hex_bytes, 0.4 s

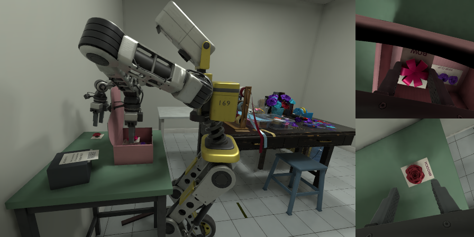R -443 279 880, -17 99 0, 0 0 100, 57. L -191 275 664, -4 100 -1, -17 0 99, 45. Base. Camera 1169, 1 26 96, 100 -4 0

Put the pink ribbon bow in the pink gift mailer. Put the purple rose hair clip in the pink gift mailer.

80F81CAD184E8176487C47E1802AE88008008009E2800800800
